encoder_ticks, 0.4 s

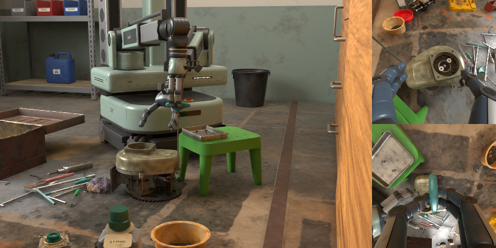R joints 5 95 186 -2 -94 33, 655 -233 339, 2 -3 -100, 79 -62 3, 10, tips 0 -14 145, 12 13 146, -12 12 147. L joints -37 77 65 19 -36 60, 529 -250 240, 41 -55 -72, -82 -58 -2, 108, tips 0 63 146, 12 -62 147, -12 -61 146. Torso joints 18. Camera 1989 -900 585, -87 45 -21, 46 89 0
2107,3132,186,2027,977,2420,10,0,-14,145,12,13,146,-12,12,147,1627,2923,65,2268,1640,2733,108,0,63,146,12,-62,147,-12,-61,146,18

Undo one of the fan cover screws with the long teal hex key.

2107,3132,186,2027,977,2420,0,0,13,129,12,-11,133,-12,-11,135,1544,2943,151,2085,1459,2912,108,0,63,145,12,-62,147,-12,-62,146,18
